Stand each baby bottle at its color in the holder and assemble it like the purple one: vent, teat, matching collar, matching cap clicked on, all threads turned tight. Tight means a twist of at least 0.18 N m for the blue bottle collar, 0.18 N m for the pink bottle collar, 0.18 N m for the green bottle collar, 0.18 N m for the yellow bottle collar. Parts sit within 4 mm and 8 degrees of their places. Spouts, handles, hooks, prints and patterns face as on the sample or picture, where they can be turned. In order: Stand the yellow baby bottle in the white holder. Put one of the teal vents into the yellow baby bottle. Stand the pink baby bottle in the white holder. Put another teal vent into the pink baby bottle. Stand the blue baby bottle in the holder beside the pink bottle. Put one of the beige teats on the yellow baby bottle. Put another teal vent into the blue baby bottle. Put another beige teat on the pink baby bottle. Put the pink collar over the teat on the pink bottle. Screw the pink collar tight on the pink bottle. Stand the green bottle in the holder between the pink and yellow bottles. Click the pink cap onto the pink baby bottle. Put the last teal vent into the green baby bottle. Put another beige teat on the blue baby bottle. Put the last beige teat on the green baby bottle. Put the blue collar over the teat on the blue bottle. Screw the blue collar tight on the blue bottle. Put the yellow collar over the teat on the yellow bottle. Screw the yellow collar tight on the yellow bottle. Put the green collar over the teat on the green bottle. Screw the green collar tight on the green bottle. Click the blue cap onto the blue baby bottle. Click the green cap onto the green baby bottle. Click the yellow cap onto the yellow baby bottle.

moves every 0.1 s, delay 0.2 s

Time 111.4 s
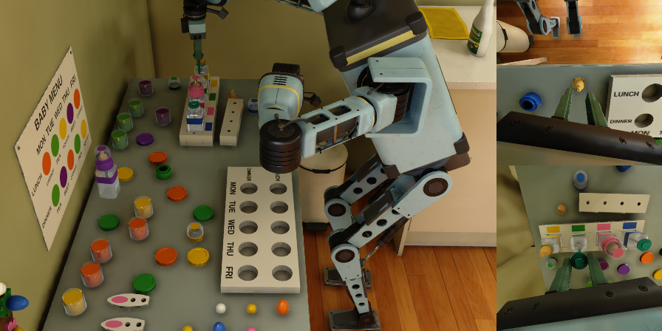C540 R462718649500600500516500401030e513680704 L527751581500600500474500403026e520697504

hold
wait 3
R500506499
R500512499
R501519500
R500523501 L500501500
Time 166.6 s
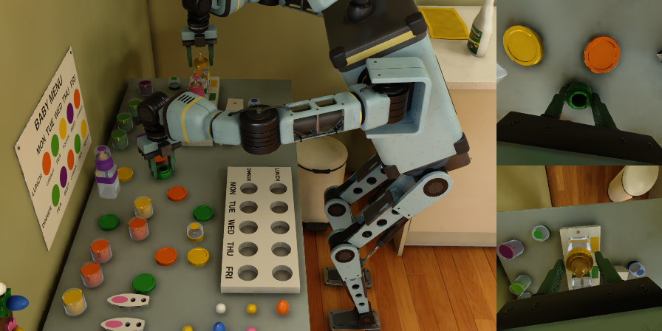C540 R462737670500600500595500533057e519692721 L441763562500600500584500555045e509701526

R500501500500447499500
R499500500500447500500e499498499
R500500500500447500500
R500500500500447500500
R500500500500449499500
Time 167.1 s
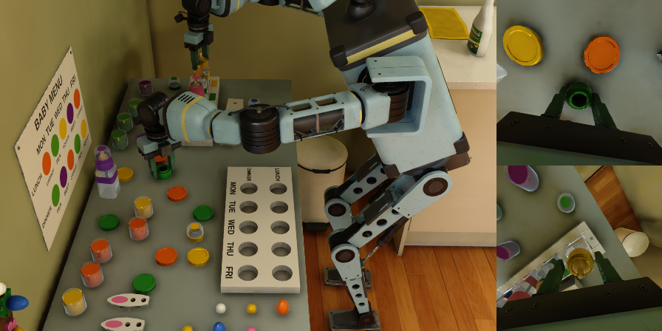C540 R462737670500600500524500597057e519692721 L441763562500600500584500555045e509701527

R500500500500456499500e500498500
R500500500500466500500
R500500500500481500500
hold
R500500500500499500500
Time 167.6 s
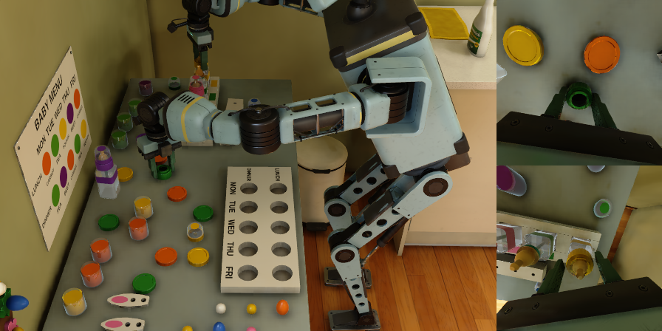C540 R462737670500600500456500590057e519692721 L441763562500600500584500555045e509701526

R500500500
hold
R500500500500501500483
R500500500500502500500
R500500500500505500500
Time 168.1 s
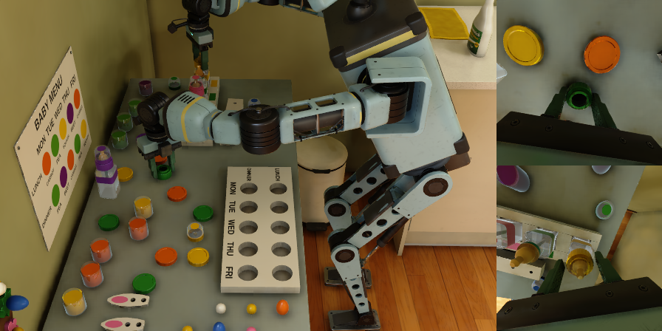C540 R462737670500600500455500589052e519692721 L441763562500600500584500555045e509701526

R500500500500514500500
R500500500500525500500
R500500500500538501495
R500500500500549501500e500498500
R500501500500554500500
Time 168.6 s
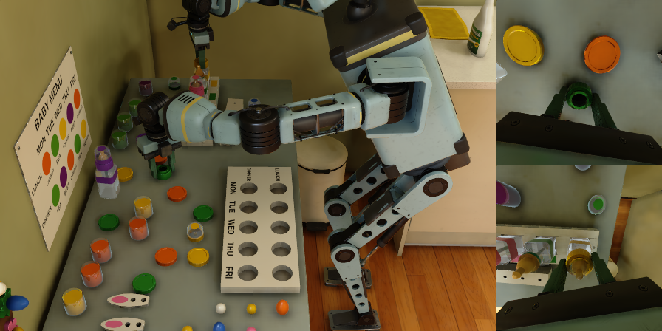C540 R462737670500600500491500600045e519693721 L441763562500600500584500555045e509701526

R500501500500555500500
R500501499500554500500e500498500
R500500499500554501500
R500501499500555501500
R500501500500555500500
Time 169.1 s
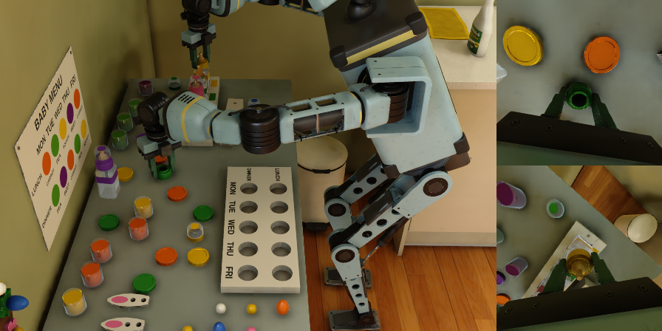C540 R462737670500600500579500561045e519692721 L441763562500600500584500555045e509701527

R500501500500555500500e500498500
R500501500500555500500
R500501500500554501500
R500501499500554501500
R500501499500555500500e501498500
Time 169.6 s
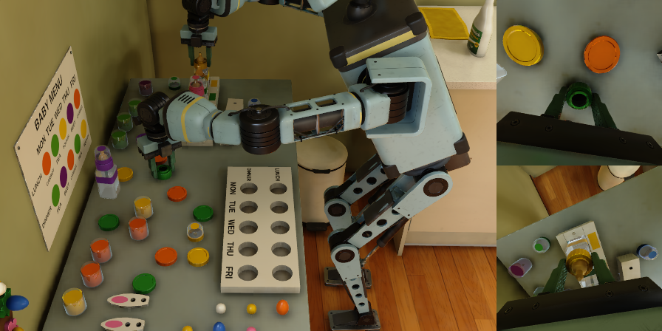C540 R462737670500600500593500464045e519692721 L441763562500600500584500555045e509701526

R500501500500555500500
R499501500500555500500
R500501500500555501500e500501501
R500501500500555501500
R499501500499555501500e500499501
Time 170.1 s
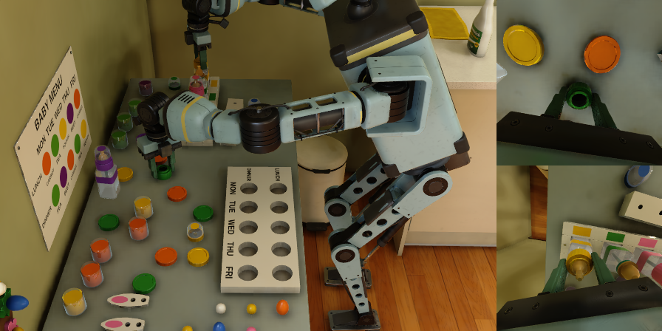C540 R462737670500600500517500402045e519692721 L441763562500600500584500555045e509701527

R499501500499554500500
R500501500500555500500
R500501499500555501500e500498500
R500501500500553501500
R500501500500544501500
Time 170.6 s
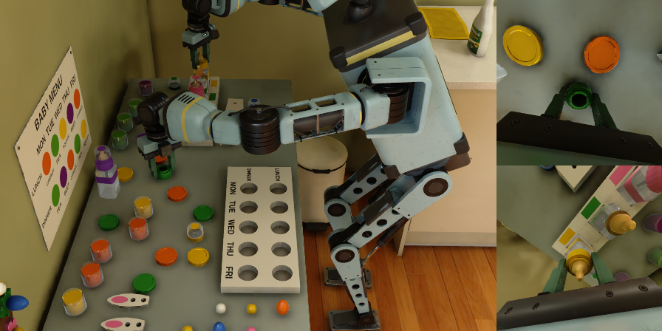C540 R462737670500600500425500434045e519691721 L441763562500600500584500555045e509701526

R499500500500533500500
R499500500500525500500
R500500499499521501500e501496501
R500500499500516501500
R499500500500511500500
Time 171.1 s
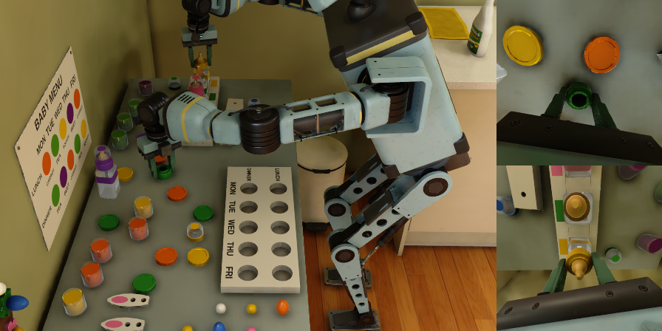C540 R462738670500600500401500488045e520691721 L441763562500600500584500555045e509701527

R499500500500506500500
hold
hold
R500500500500501500518
hold
hold
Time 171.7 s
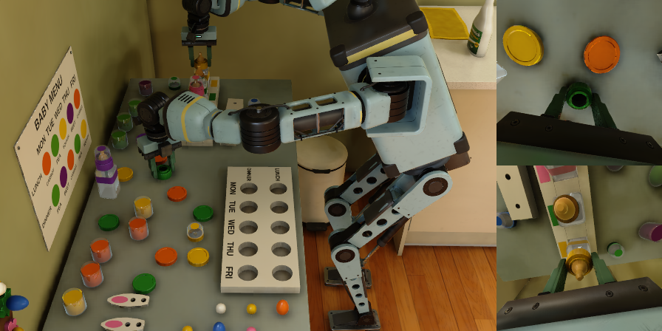C540 R462738670500600500400500497044e520691721 L441763562500600500584500555045e509701527

hold
R500499500 L500499500
R500493500 L500492500
R500485500 L500483500
R500474502500497500500 L500469500500501500500
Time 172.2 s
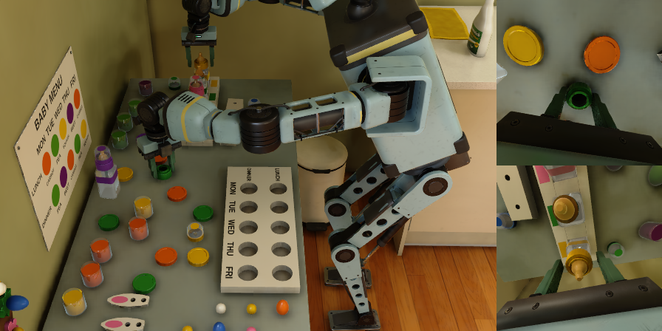C540 R462737670500600500400500498062e520690721 L441762562500600500584500555045e509700527

R500466506500495500495 L501458502
R501467510500493500500 L506457508500504500500
R502475514500492500500 L512463516500506499500
R501485514500494500500 L520471527500507499500
R500493512500497500500 L527477536500508500500
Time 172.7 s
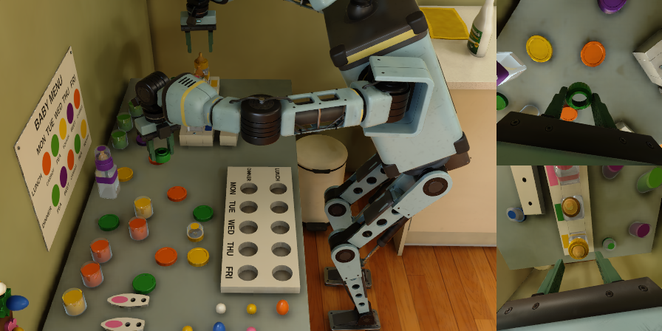C540 R462722673500600500401500490057e521684721 L442744564500600500586500551045e509691526

R500499506 L530480539500508500500
L530481540500507499500
L530482540500507499500
L530482540500507500500
L531481540501508500500
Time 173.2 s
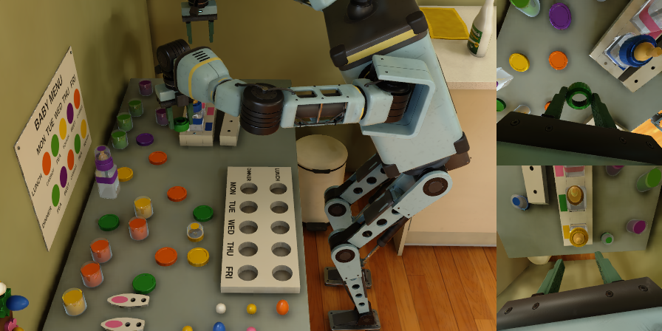C540 R462720677500600500401500485057e522683723 L457732584500600499592500538045e509685528

L531481540501508500500
L530482539500507500500
L528484538500507499500
L525487534500507499500e498489522
L521492527500507500500e500492517
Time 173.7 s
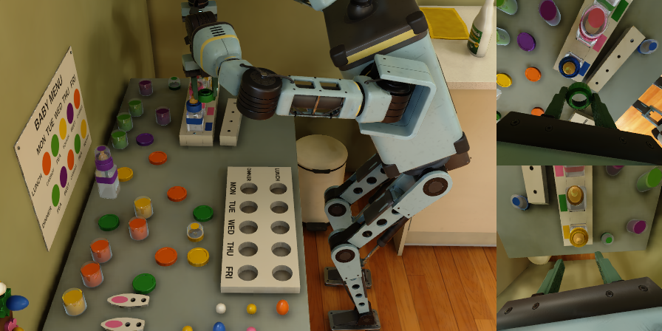C540 R462720677500600500401500485057e522683723 L474722605500600500597500525045e508680538

Re501498501 L515498518500505500500e500496510
L509502512501503500500
hold
L501502501
R500500500 L500500500
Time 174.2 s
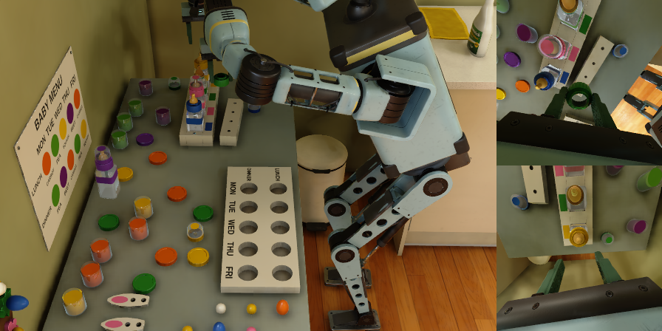C540 R462719677500600500401500485057e522683723 L482720617500600500599500516045e507677544

hold
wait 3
B504498496
B515493484
B530487469
B541481458
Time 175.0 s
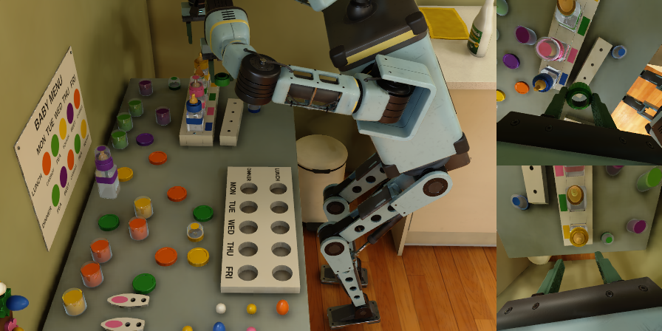C540 R463719679500600500401500486057e522683726 L482719618500600500599500515045e504677547

L495503503499500499500 B544479455
B540481459
B529487470
B513494486
hold
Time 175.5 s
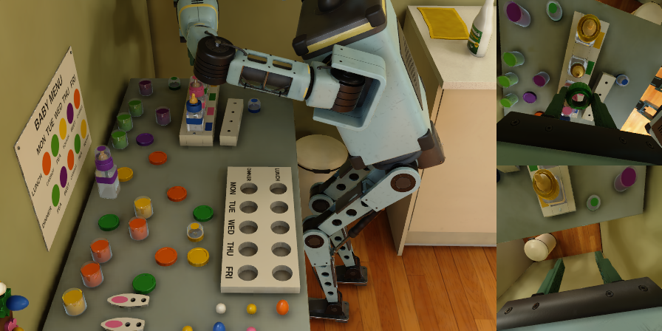C540 R452720711500600500400500501057e519683748 L462720648501600499600499500045e475677574

hold
hold
hold
hold
hold
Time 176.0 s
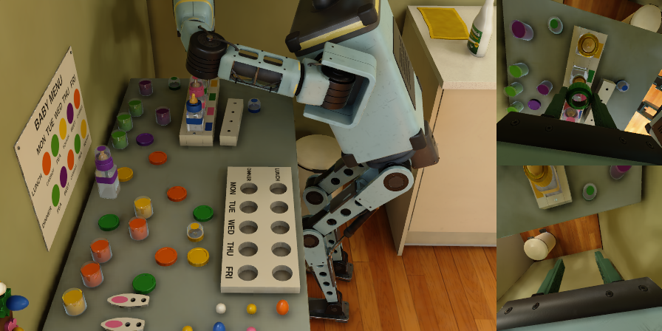C540 R453719713500600500400500502057e519683748 L462720650500600500600500499045e475677575

hold
hold
hold
L500507500
L501515499
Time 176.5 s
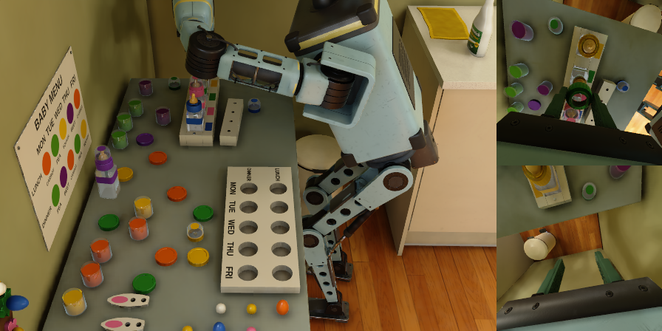C540 R453720713500600500400500502057e519683748 L462720650500600500600500499045e474677575

L501523499
L501526500
L500525500
L500519500
L500514500
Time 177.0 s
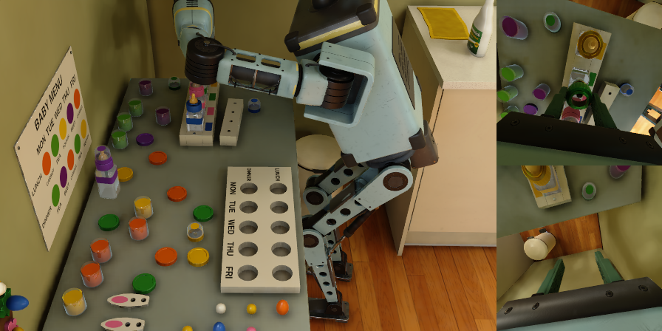C540 R453720713500600500400500502057e519683748 L462730650500600500600500499045e473683574

L500510500
L500506500
hold
hold
L501502500500513500500
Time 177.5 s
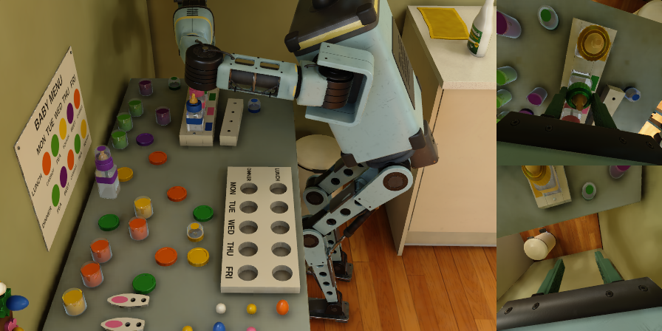C540 R453720713500600500400500502057e519683748 L462735650500600500600500499045e473686574

L501502500500527500500
L500503500500538500500
L500503500500546499500
L500503500500550499500
L500503500500551500500
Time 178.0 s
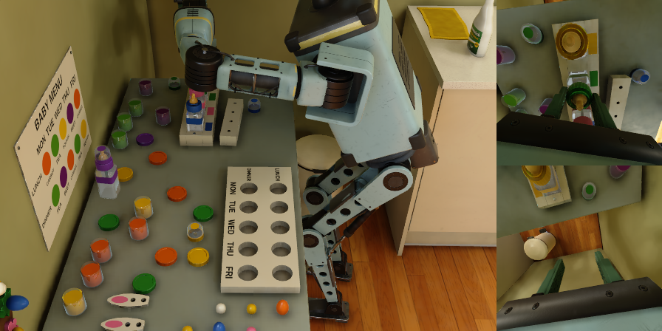C540 R453720713500600500400500502057e519683748 L462735650500600500586500450045e473687574

L500503500500551500500
L500503500500551499500
L500503500500551499500
L500503500500551500500e500501499
L500503500500551500500
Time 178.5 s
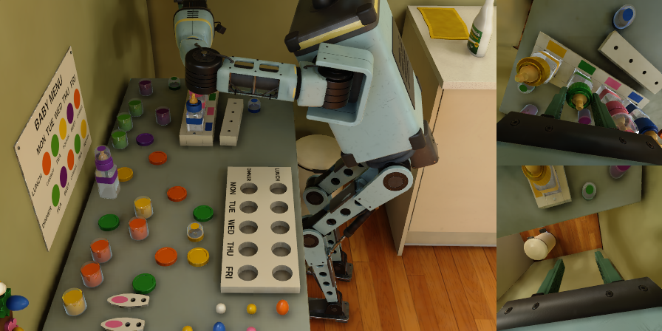C540 R453720713500600500400500502057e519683748 L462736650500600500510500401045e473689574

L500503500500550499500
L500503500500551499500
L500503500500550499500
L500503500500542499500
L500503500500533500512
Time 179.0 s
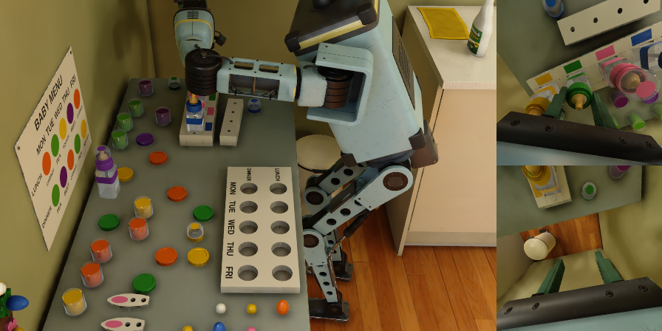C540 R453720713500600500400500502057e519683748 L462736650499600500427499432045e472690574

L501503501500521500500
hold
L500500500500491499500
L500499500500475500500
L500499500500461500500
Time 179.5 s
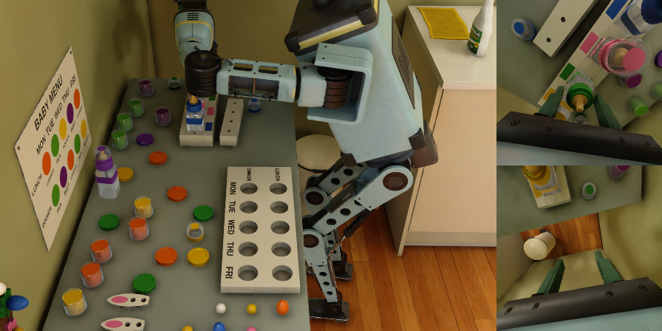C540 R453720713500600500400500502057e519683748 L462736650500600500411500454057e472691574

L500500500500452500500e500496500
L499500500500448500500
L500500500500448500500
L500499500500448500500
L500500499500447500500
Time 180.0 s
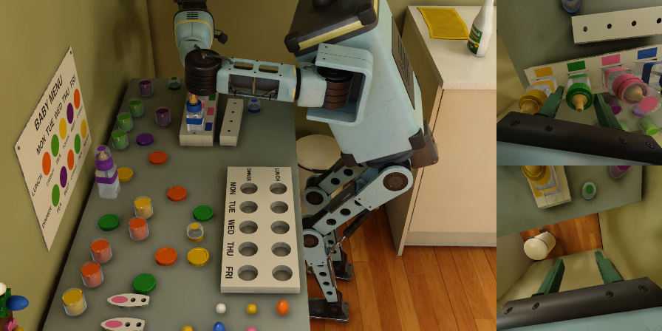C540 R453720713500600500400500502057e519683748 L462736650500600500477500403057e472689574

L500500500500447500500
L500500500500448500500e501493499
L500500500499448500500
L500500500499447500500
L501502500500447500500
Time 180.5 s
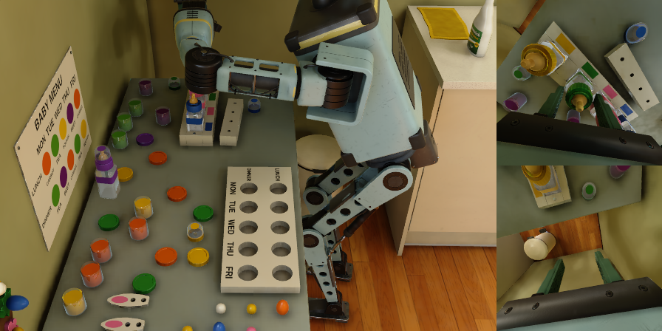C540 R453719713500600500400500502057e519682748 L462736650500600500568500427057e473687574

L500500500500447500500
L500500500500448500500
L500500500500448500500
L500500500500448500500
L500499500500447500500e500494500
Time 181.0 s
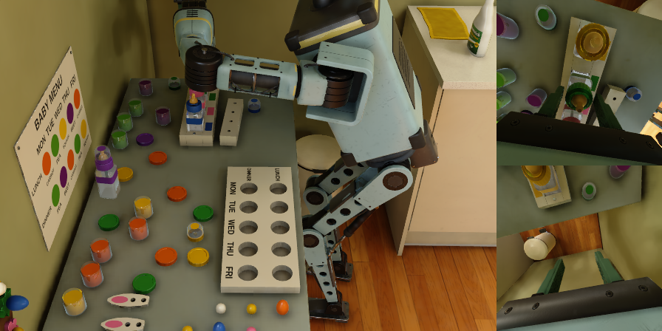C540 R453720713500600500400500502057e519682748 L462736650500600500599500516057e473686574

L500499500499447500500
L500500500499447500500
L500498501500448501500
L501501500500448500500
L500501500500447500500
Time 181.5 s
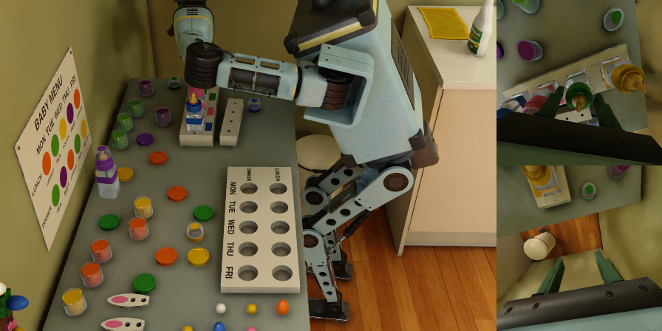C540 R453719713500600500400500502057e519683748 L462736650500600500541500591057e473684573

L500500500499447500500
L500500500499448500500e502490501
L500500500500448500500
L500500500500448500500
L500501499500449500500
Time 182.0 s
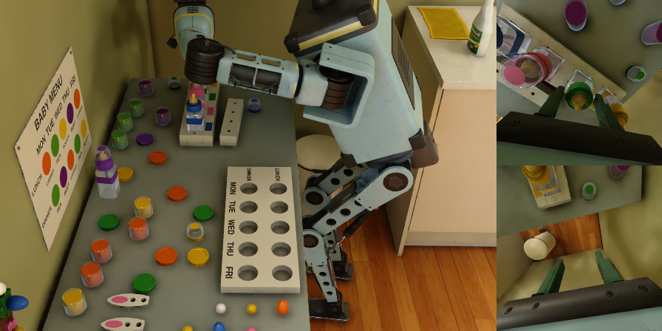C540 R453719713500600500400500502057e519683748 L462736650500600500447500585057e474680573

L499499500500456500500
L500500500500466500500
L500500500500481500500
L500500500500494500500
L500500500
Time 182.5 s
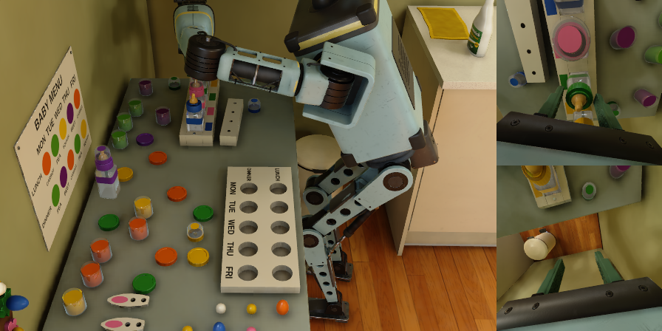C540 R453720713500600500400500502057e519683748 L462736650500600501405500530057e474678573

hold
L500500500500500500484
L500500500500502500500
L500500500500506500500
L500500500500516500500
L500500500500527500500
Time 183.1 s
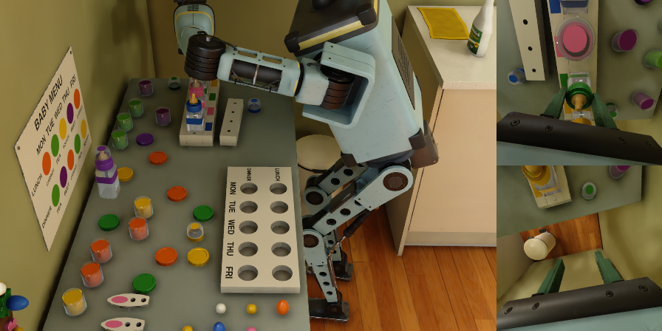C540 R453720713500600500400500502057e519683748 L462736650500600501405500532045e474678573

L501500500500539500495
L501501500500547500500
L500501500500551500500
L500501500500552499500
L500501500500552500500
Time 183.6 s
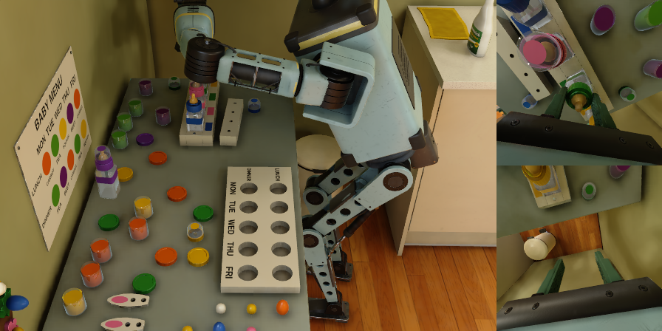C540 R453720713500600500400500502057e519683748 L462736650500600500444499583044e473681573

L501501500500553500500
L501501500500552500500
L500501500500552500500e500501499
L500501500500552499500
L501501500500552499500
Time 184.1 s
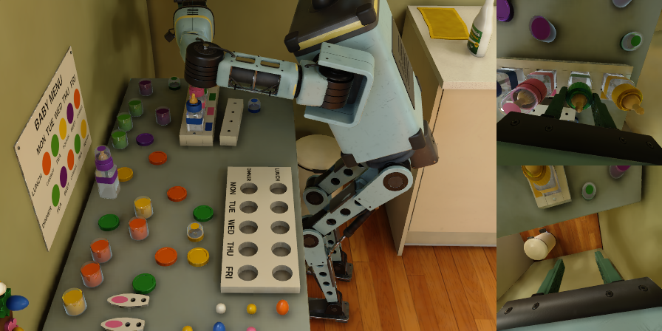C540 R453720713500600500400500502057e519683748 L462736650500600500537500593044e473684573

L501501500501552499500
L501501500501552499500
L501501500500553499500
L501501500500552499500
L501501500500552499500
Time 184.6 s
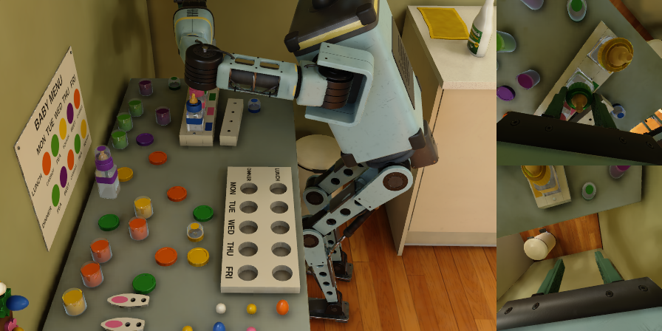C540 R453720713500600500400500502057e519683748 L462737650499600500598501521044e473686574

L501501500500552499500
L501501500500552499500
L501501500500552499500
L501501500500552499500
L501501500500553499500e500500500
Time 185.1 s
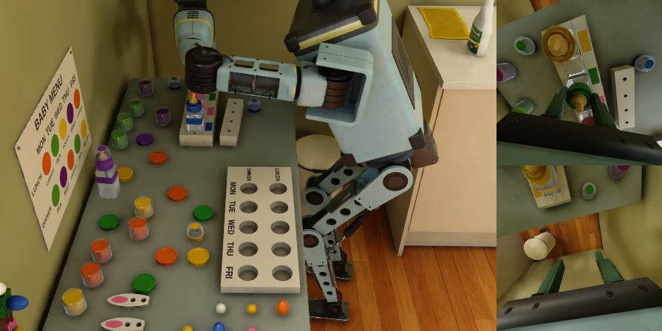C540 R453720713500600500400500502057e519683748 L462737650499600500573501431044e473688574

L501501500500553499500
L500501500500552499500
L500501500500552500500
L500501500500552500500
L500501500500552500500
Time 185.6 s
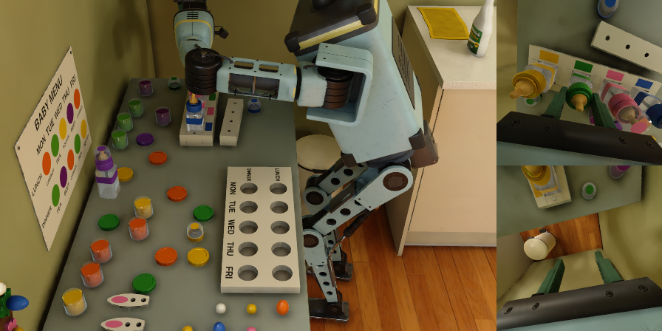C540 R453720713500600500400500502057e519683748 L462737650500600500484500401044e472689574

L500501500500551500500
L500501500500544500500
L500501500500534500513
L500501500500521499500
L500500500
